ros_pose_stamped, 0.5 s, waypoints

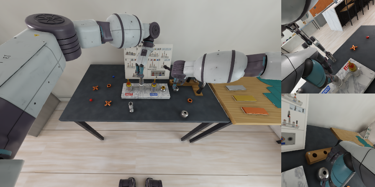R 741 -292 851, 1 -1 -100, 63 -77 2, 60, tips 21 18 153, 34 98 154, 9 99 155. L 723 3 981, 0 -2 -100, 96 -29 0, 4, tips 29 -46 153, 35 -70 154, 8 -72 153. Base. Head 1 52. Camera 204 1 1408, 62 1 -78, 2 -100 0
right_pose: {position: {x: 0.7406, y: -0.2924, z: 0.8512}, orientation: {x: 0.942, y: 0.337, z: 0.003, w: 0.008}}
right_gripper: {position: 0.0600}
right_thumb: {thumb_x: 0.0212, thumb_y: 0.0179, thumb_z: 0.1531}
right_index: {index_x: 0.0338, index_y: 0.0980, index_z: 0.1545}
right_middle: {middle_x: 0.0093, middle_y: 0.0985, middle_z: 0.1547}
left_pose: {position: {x: 0.7227, y: 0.0030, z: 0.9811}, orientation: {x: 0.802, y: 0.598, z: -0.006, w: 0.006}}
left_gripper: {position: 0.0044}
left_thumb: {thumb_x: 0.0294, thumb_y: -0.0464, thumb_z: 0.1527}
left_index: {index_x: 0.0346, index_y: -0.0705, index_z: 0.1544}
left_middle: {middle_x: 0.0084, middle_y: -0.0718, middle_z: 0.1527}
base: {forward: 0.0000, left: 0.0000, turn_left: 0.000}
head: {pan: 0.017, tilt: 0.901}

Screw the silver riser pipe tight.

right_pose: {position: {x: 0.7398, y: -0.2921, z: 0.8513}, orientation: {x: 0.942, y: 0.337, z: 0.003, w: 0.008}}
right_gripper: {position: 0.0598}
right_thumb: {thumb_x: 0.0214, thumb_y: 0.0176, thumb_z: 0.1531}
right_index: {index_x: 0.0338, index_y: 0.0975, index_z: 0.1545}
right_middle: {middle_x: 0.0092, middle_y: 0.0982, middle_z: 0.1546}
left_pose: {position: {x: 0.7203, y: -0.0011, z: 0.9826}, orientation: {x: 0.810, y: 0.586, z: -0.005, w: 0.005}}
left_gripper: {position: 0.0113}
left_thumb: {thumb_x: 0.0274, thumb_y: -0.0414, thumb_z: 0.1520}
left_index: {index_x: 0.0342, index_y: -0.0738, index_z: 0.1538}
left_middle: {middle_x: 0.0083, middle_y: -0.0760, middle_z: 0.1528}
base: {forward: -0.0002, left: 0.0000, turn_left: 0.000}
